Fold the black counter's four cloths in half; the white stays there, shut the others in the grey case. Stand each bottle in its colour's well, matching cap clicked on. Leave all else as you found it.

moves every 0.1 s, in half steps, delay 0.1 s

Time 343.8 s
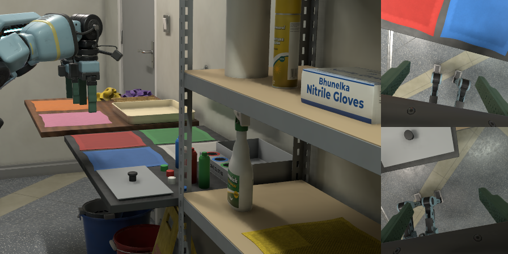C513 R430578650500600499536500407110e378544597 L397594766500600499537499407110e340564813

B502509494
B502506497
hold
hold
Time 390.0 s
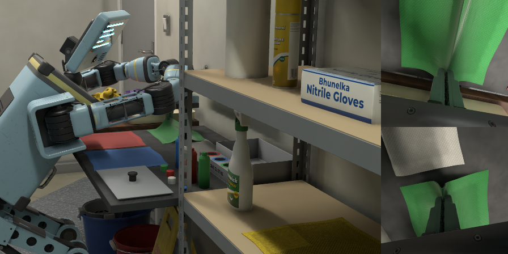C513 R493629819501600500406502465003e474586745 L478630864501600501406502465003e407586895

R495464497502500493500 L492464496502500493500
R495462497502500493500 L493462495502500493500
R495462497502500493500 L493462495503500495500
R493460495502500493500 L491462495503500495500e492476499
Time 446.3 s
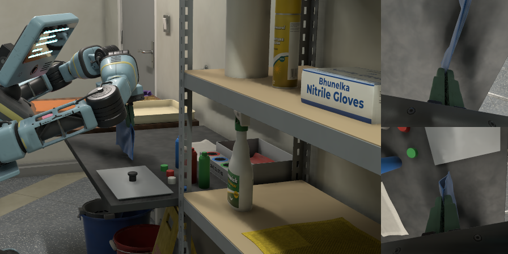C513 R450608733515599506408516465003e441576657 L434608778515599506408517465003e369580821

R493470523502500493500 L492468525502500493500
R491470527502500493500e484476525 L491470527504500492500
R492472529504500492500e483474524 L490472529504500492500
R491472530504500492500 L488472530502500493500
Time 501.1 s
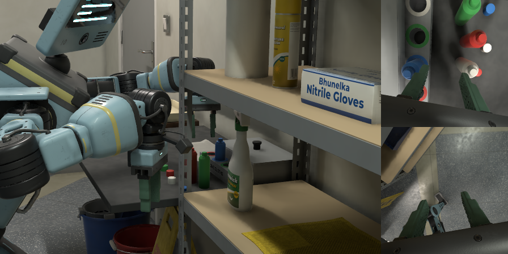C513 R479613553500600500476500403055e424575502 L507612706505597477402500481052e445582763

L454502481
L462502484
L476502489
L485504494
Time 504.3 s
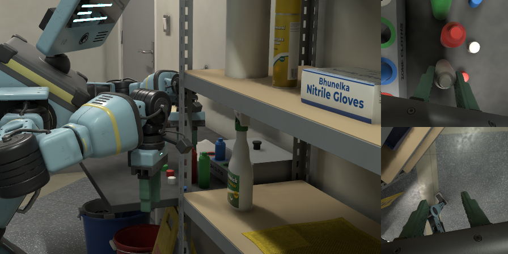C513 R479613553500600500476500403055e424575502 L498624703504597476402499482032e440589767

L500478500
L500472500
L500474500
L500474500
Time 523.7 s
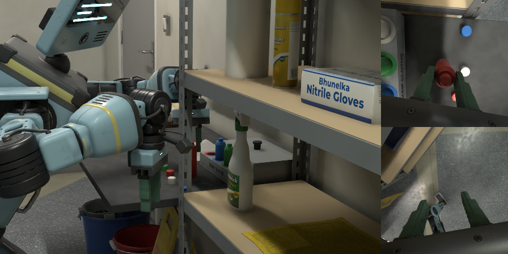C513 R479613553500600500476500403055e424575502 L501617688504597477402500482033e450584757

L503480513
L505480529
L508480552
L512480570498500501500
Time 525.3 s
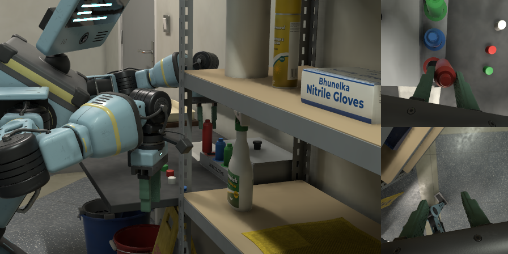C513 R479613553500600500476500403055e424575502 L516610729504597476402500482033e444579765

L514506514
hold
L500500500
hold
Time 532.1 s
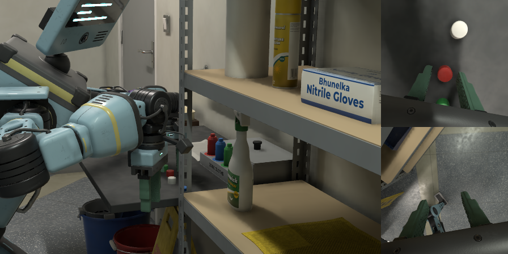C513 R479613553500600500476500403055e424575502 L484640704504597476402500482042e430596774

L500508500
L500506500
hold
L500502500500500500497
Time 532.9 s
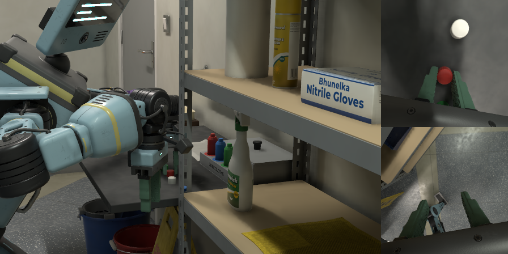C513 R479613553500600500476500403055e424575502 L484642704504597476402500482024e430597774

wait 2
L502480503
L505458506e504476505
L510450510500498500500e505470506
L512454511
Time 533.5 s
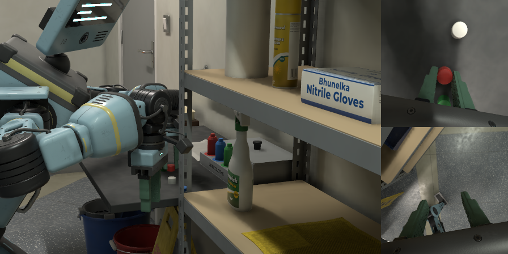C513 R479613553500600500476500403055e424575502 L485635705505597476402500481024e431593774

L516454513
L518454516
L522454518
L527452522
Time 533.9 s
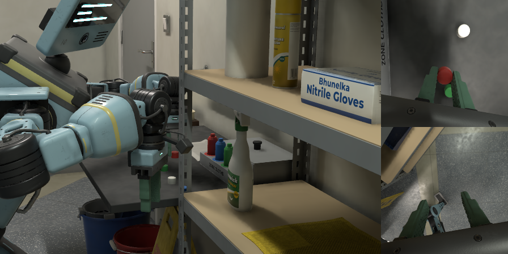C513 R479613553500600500476500403055e424575502 L489625708504597476402500481024e432589774

L535450528
L539450533
L543454535
L546460535
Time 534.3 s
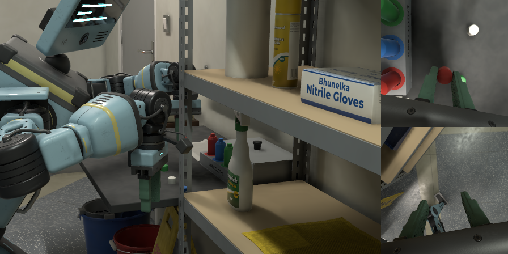C513 R479613553500600500476500403055e424575502 L498614715504597476402500481024e435584772

L545470533
L543480532
L539490530
L534498527
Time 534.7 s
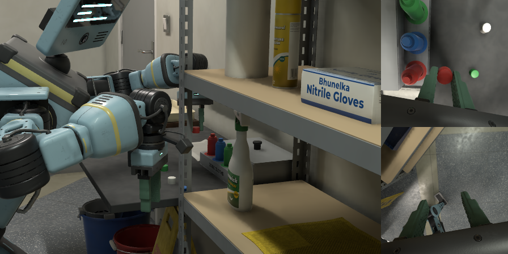C513 R479613553500600500476500403055e424575502 L507609722504597476402500481024e439581769

L532502523
L532504523
L532504523500500500500
L530506522
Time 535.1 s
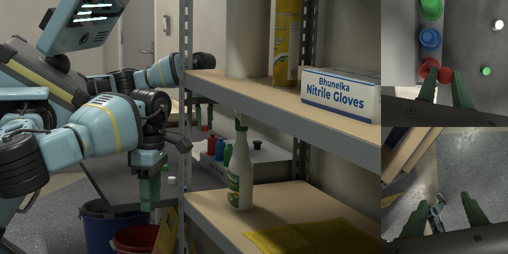C513 R479613553500600500476500403055e424575502 L514610727504597476402500481024e442580766

L527510522
L525512518
L516508513
hold
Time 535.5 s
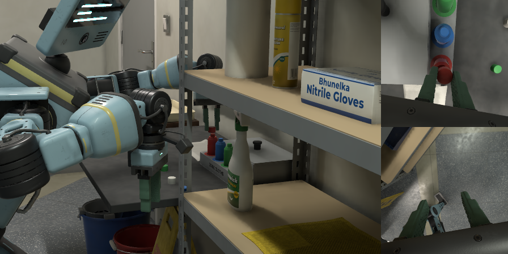C513 R479613553500600500476500403055e424575502 L519612731504597476402500481024e445580764

hold
hold
L502502496
L503504495498500501500
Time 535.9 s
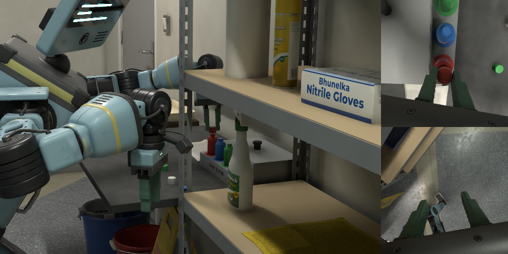C513 R479613553500600500476500403055e424575502 L519612731505597477402500481024e445580764

L502506493
L502506496
L500506497
L500506500
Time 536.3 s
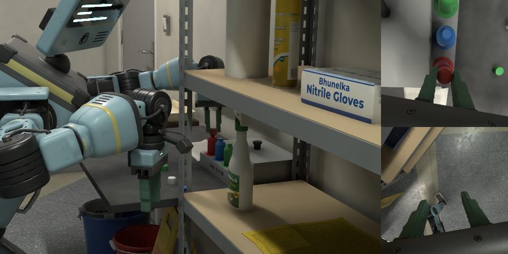C513 R479613553500600500476500403055e424575502 L520613730504597476402500481024e445580763

L500508500
L500512500
L500514500
L500518500
L500522500
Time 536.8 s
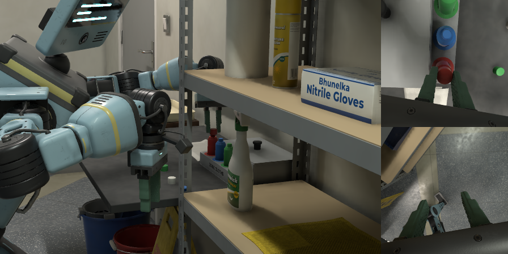C513 R479613553500600500476500403055e424575502 L520613730505597476402500481024e445580763

L500524500
L501528502
L500530503
hold
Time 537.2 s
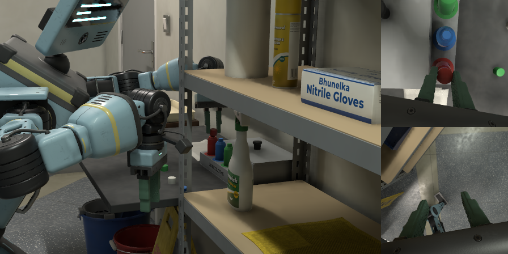C513 R479613553500600500476500403055e424575502 L520614729505597476402500481024e445581763

L500522503500500500500
hold
hold
L500506503
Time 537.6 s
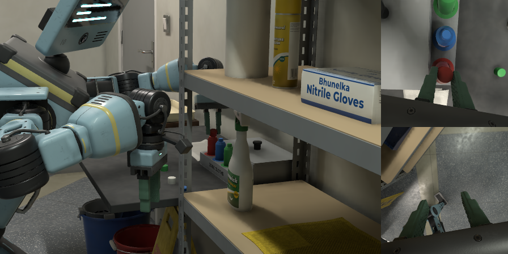C513 R479613553500600500476500403055e424575502 L519615729506597475402501482024e445581764

L500490503
L500482500
L498478497
L487488493
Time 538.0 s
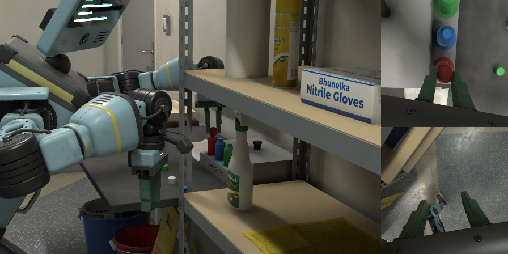C513 R479613553500600500476500403055e424575502 L519612730505597476402500481024e445580763

L474500490
L458510485
L445512480
L447516478
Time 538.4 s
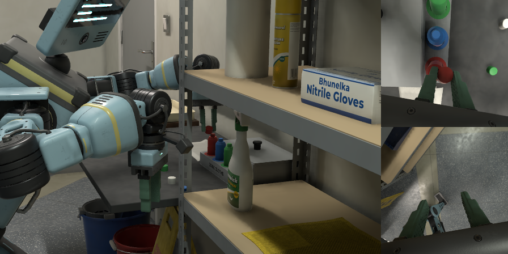C513 R479613553500600500476500403055e424575502 L513613727505597476402500481024e440582768

L457520481
L470532488
L482542494
L488556494
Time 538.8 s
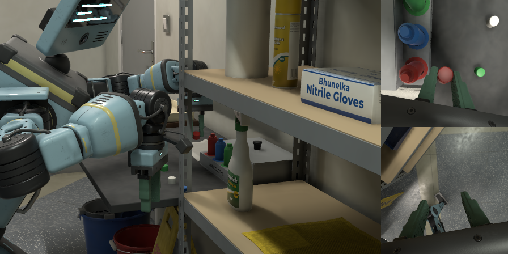C513 R479613553500600500476500403055e424575502 L504618724505597475402500481024e435586772

L489566496
L492566496e485522507
L496558498
L497544500
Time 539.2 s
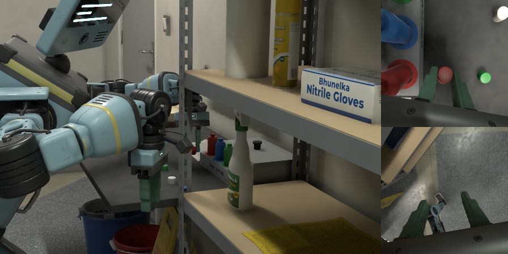C513 R479613553500600500476500403055e424575502 L502631723505597475402500481024e433591773

L498534501
L501524502
L502520499
L500512500
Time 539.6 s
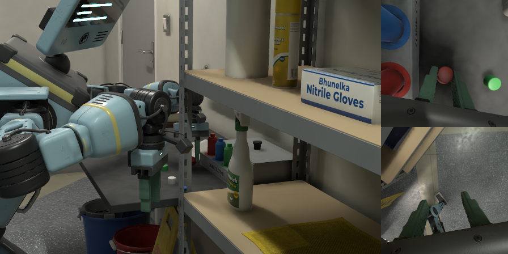C513 R479613553500600500476500403055e424575502 L502638723504597475402500481024e432594773

L500504500
hold
hold
L500500500500500500509
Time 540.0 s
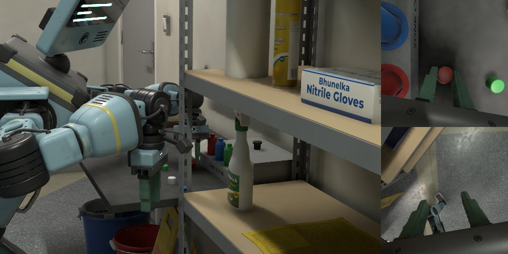C513 R479613553500600500476500403055e424575502 L502639723505597475402500481024e432594773

hold
hold
L500502500
L500504500
L500504500
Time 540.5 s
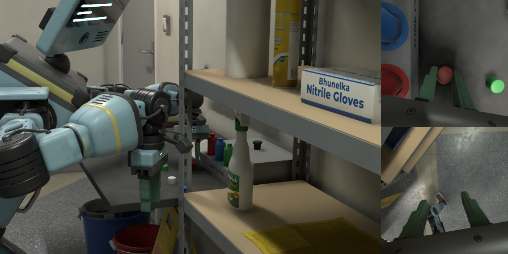C513 R479613553500600500476500403055e424575502 L502639723505597475402500481024e432594773

L500506500
L500508500
L500508500
L500508500
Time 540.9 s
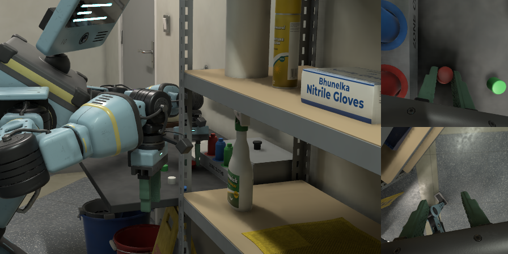C513 R479613553500600500476500403055e424575502 L502641723505597475402500481024e432595773

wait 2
L500502500
L500500500
L500498500
L500498500500500500515
hold
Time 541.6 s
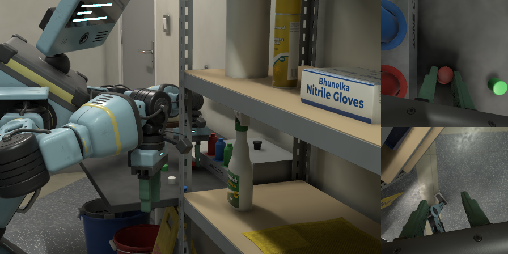C513 R479613553500600500476500403055e424575502 L502641723505597475402500481025e432595773

hold
hold
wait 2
L500502503503500500500
L499504506
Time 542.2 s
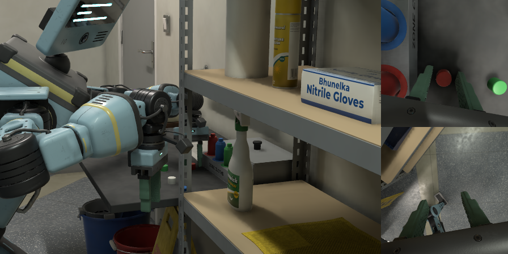C513 R479613553500600500476500403055e424575502 L502641723505597475402500481039e432595773

L499504506
L499504506
hold
hold
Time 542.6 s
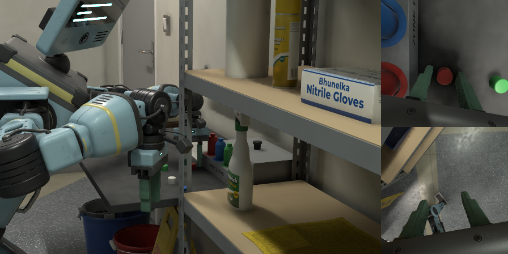C513 R479613553500600500476500403055e424575502 L502642724505597476402500481039e431595773

L500500500500500500461
hold
hold
hold
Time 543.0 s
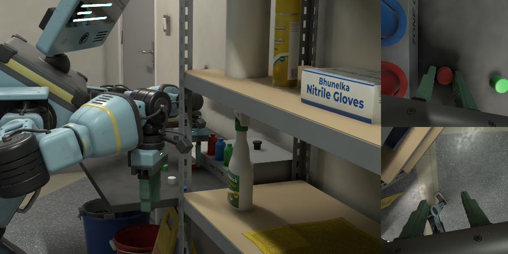C513 R479613553500600500476500403055e424575502 L502642724505597476402500481024e431595773

hold
hold
L498480501
L498460501
L501450502
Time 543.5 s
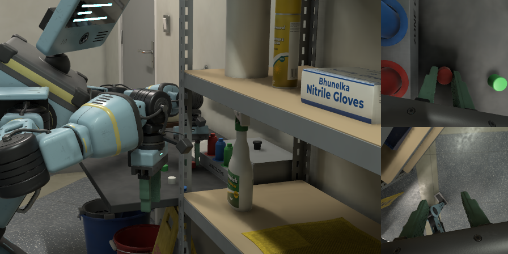C513 R479613553500600500476500403055e424575502 L502637724505597476402500481024e431593774

L501452502
L501454502
L501456502
L503454500
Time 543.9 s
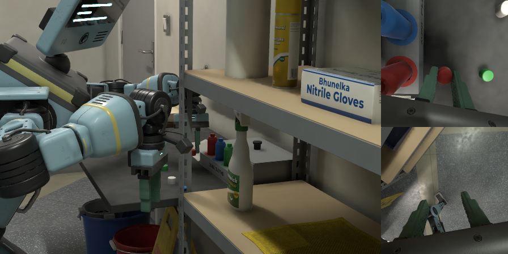C513 R479613553500600500476500403055e424575502 L502628724505597477402500481024e433589774

L506452501
L510452503
L511454504
L514456504
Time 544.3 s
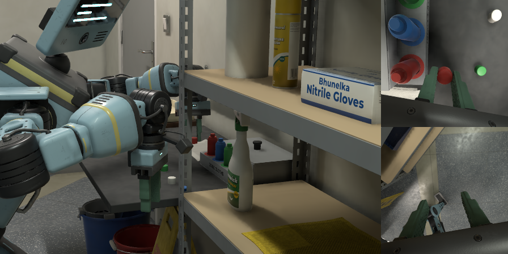C513 R479613553500600500476500403055e424575502 L504617725504597476402500481024e435585772

L515460506
L518472506
L521482507
L527492509
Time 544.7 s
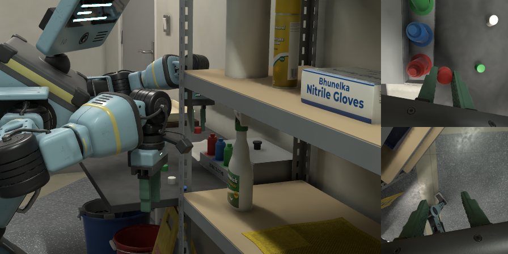C513 R479613553500600500476500403055e424575502 L508611726504597476402500482024e438582770

L533498512
L540500514
L542502515
L537502511
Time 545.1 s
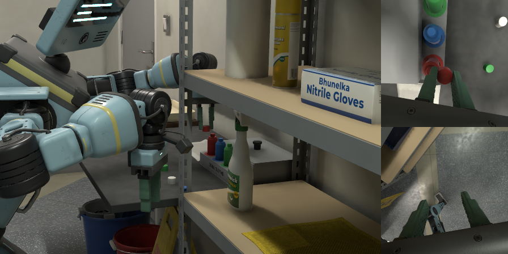C513 R479613553500600500476500403055e424575502 L516610729504597476402500482024e443580765

L526504507
L514504504
L504506502
L501508502
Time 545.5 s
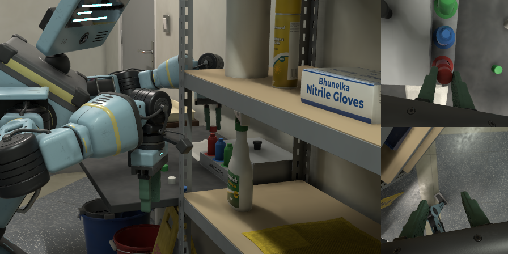C513 R479613553500600500476500403055e424575502 L519611730505597477402500482024e445580763

L500510500
hold
L500502500
hold
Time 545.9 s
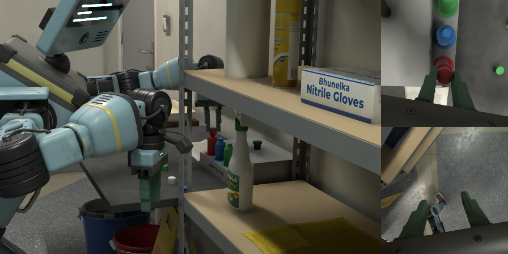C513 R479613553500600500476500403055e424575502 L519613730505597477402500481024e445580763

hold
L498500501
L498502501
L498502501
L500502500
L500504500
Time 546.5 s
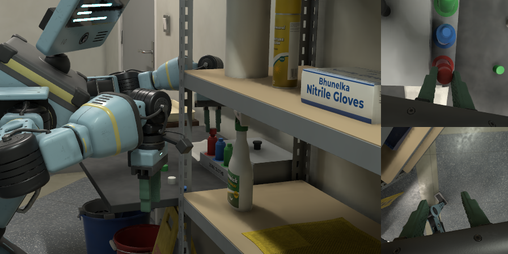C513 R479613553500600500476500403055e424575502 L519613730505597477402500481024e445581763

L500506500
L500508500
L500508500
hold
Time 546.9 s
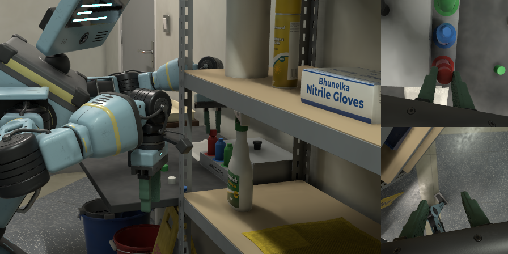C513 R479613553500600500476500403055e424575502 L519614730505597477402500481024e445581764

hold
hold
L500502500
L500506500
L500510500
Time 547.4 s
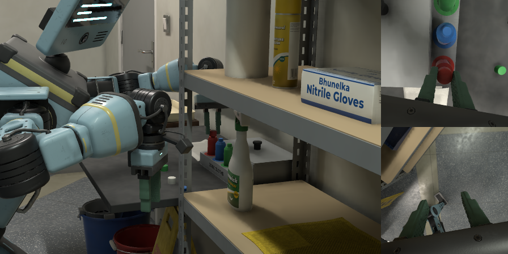C513 R479613553500600500476500403055e424575502 L519615730505597477402500481024e445582764

L500508500
L500512500
L500516500
L500518500
L500522500
L500526500
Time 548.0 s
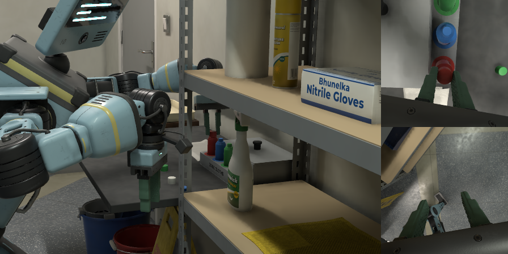C513 R479613553500600500476500403055e424575502 L519615730506597476402501481024e444582764

L500530500
L500532500
L500534500
hold
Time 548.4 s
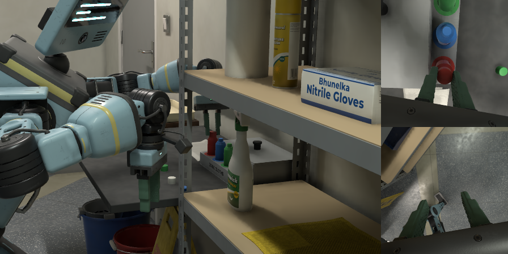C513 R479613553500600500476500403055e424575502 L519616730506597476402502481024e444582764

hold
L500528500
L500520500
L500512500
L500506500
L500498500
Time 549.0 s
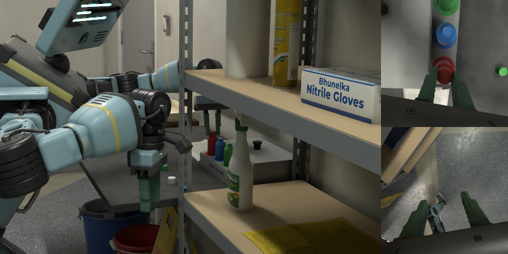C513 R479613553500600500476500403055e424575502 L519616730506597476402501481024e444582764

L500492500
L500490500
hold
hold
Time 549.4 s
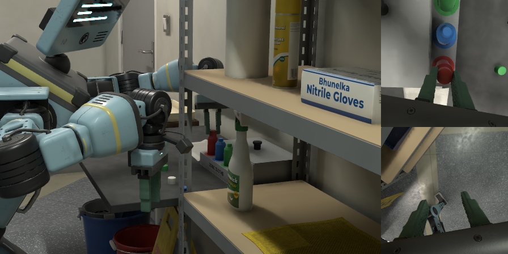C513 R479613553500600500476500403055e424575502 L519614730505597477402500481024e445581764

hold
L500504500
L500506500
L500506500
L500504500500500500516
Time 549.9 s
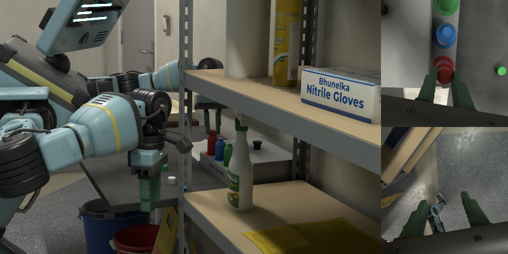C513 R479613553500600500476500403055e424575502 L519615730505597477402500481024e445582764

hold
hold
hold
hold
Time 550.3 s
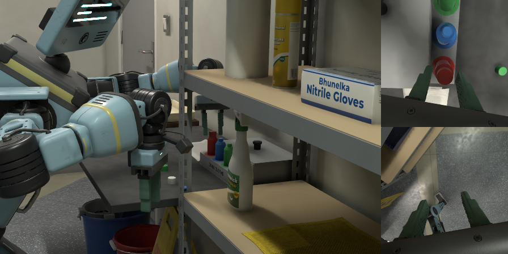C513 R479613553500600500476500403055e424575502 L519616730505597477402500481040e445582764

hold
L500488500
L500474500500500500504
L500466500
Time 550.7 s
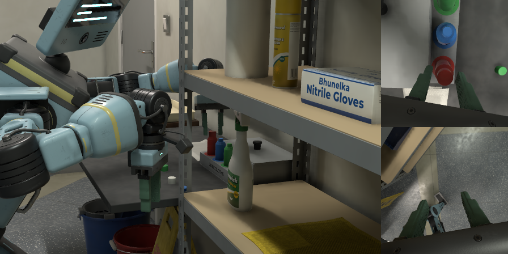C513 R479613553500600500476500403055e424575502 L519614730505597477402500481040e445581763

L500470500
L500482500
hold
hold
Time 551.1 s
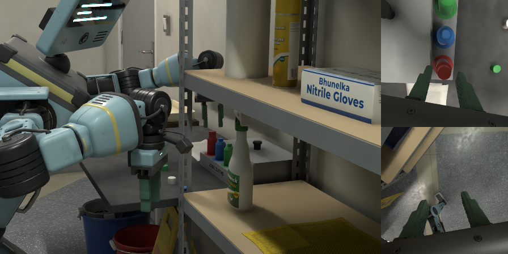C513 R479613553500600500476500403055e424575502 L519609730505597477402500481043e445579763

hold
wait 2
L478502495
L457502488500500500503e472504530
L448504486
